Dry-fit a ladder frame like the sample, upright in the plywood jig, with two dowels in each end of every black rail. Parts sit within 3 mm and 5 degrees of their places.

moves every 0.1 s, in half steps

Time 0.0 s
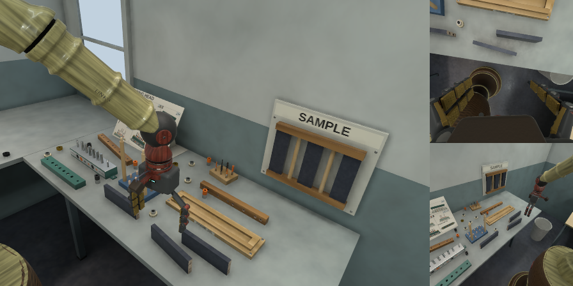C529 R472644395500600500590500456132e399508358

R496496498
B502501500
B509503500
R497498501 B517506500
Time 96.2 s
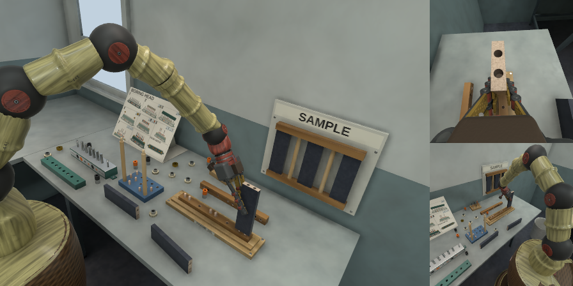C529 R537666439545582466439500421016e439538422

R496506498
R496502498
R498498499499500497500
hold
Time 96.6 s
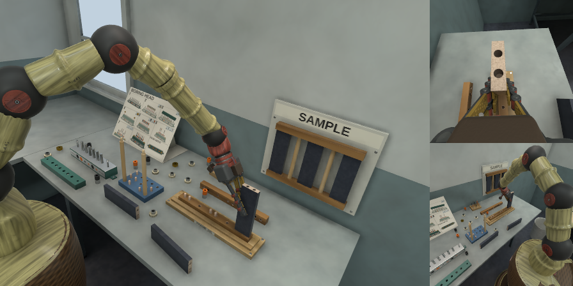C529 R537668439545582466439500421016e439538423

hold
R498496499500500500513
hold
hold
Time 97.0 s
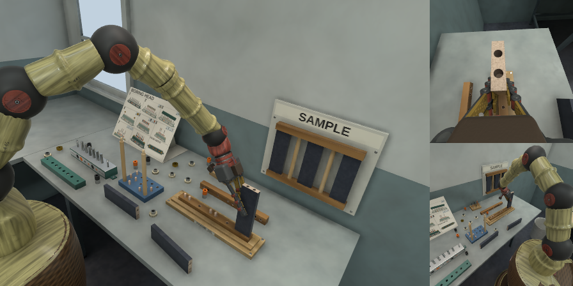C529 R537668439545582466439500421016e439538423

hold
hold
hold
hold
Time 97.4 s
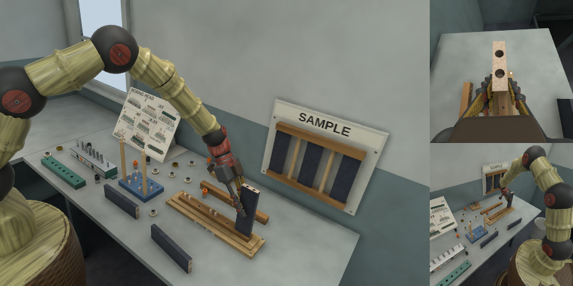C529 R537668439545582465439500421029e439538423

hold
R475488515500500500506
R453480533
R435470546
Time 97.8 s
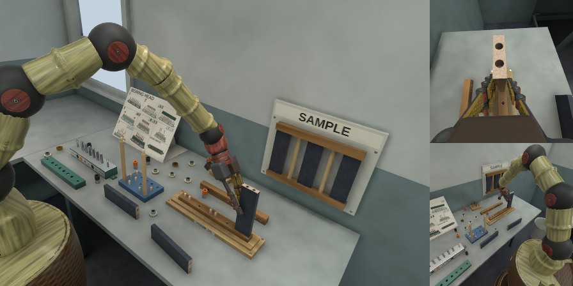C529 R533666442545582465439500421029e436537424

R431472547503500504500
R434480535515502519500
R438488519531502537500
R429496495541504549500
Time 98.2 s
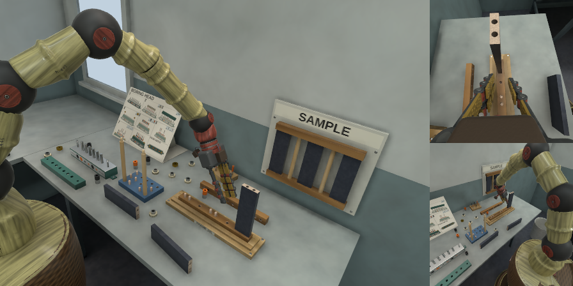C529 R519662450535590474438501421035e430530422

R416504475545504553500
R406508455545504553500
R404510440545504553500
R407512426547504554500
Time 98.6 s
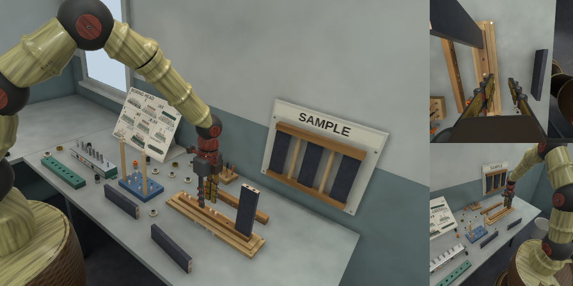C529 R501664442500600502436502423035e431523408

R414516416547504554500
R421524411547504554500
R427530416545504553500
R439536428545504550500
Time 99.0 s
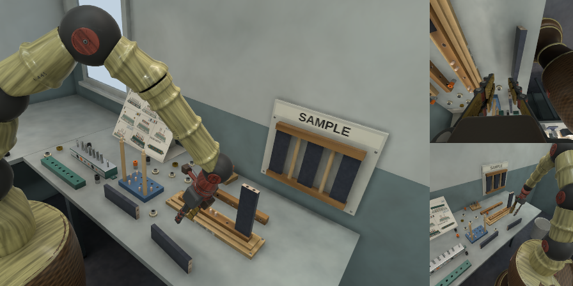C529 R485669425465588533433502426035e441528391

R454538444542504547500
R468534465535502542500
R483528481528502534500
R490520493519502520500
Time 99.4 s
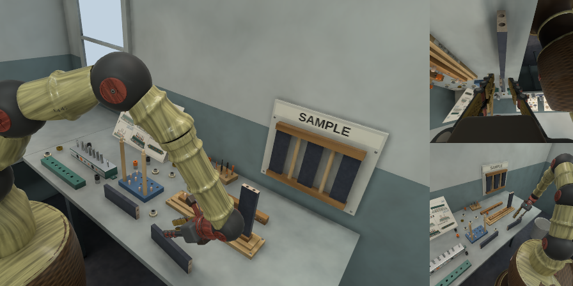C529 R479676417444563553431501427035e457546380

R493516497510502511500
hold
hold
hold
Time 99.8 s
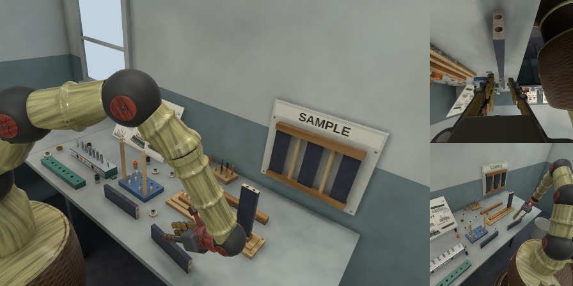C529 R478679417441558557431500428035e460550379

hold
hold
hold
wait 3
R496522498
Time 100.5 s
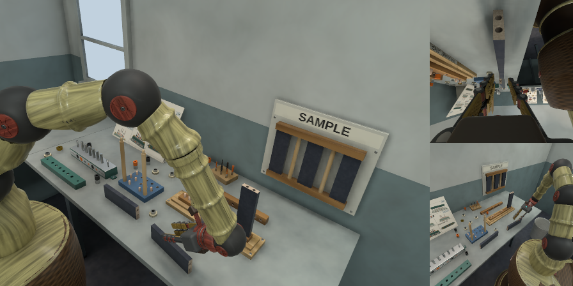C529 R478679416441558557431500428035e460550379

R496550500
R496566500
R497560501
R496546498
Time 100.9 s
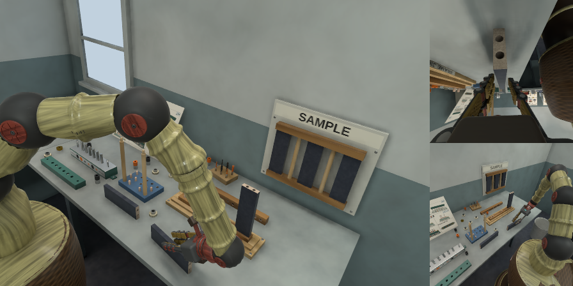C529 R478691417441558557431500428035e465560378

R494532499
R496514498
hold
hold
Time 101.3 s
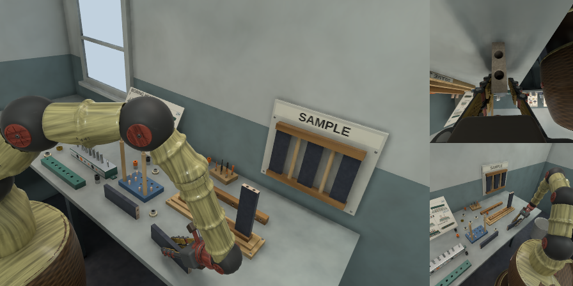C529 R478695417441558557431500428035e467563378

hold
R498496499500500500466
hold
hold
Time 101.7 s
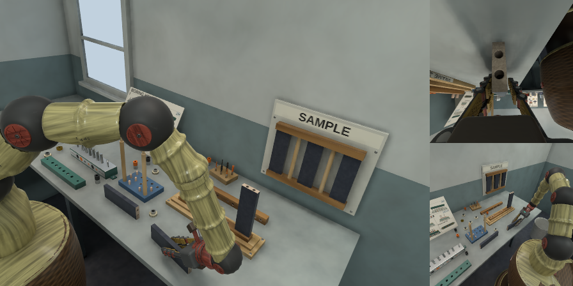C529 R478695416441558557431500428031e467563378

hold
hold
hold
hold
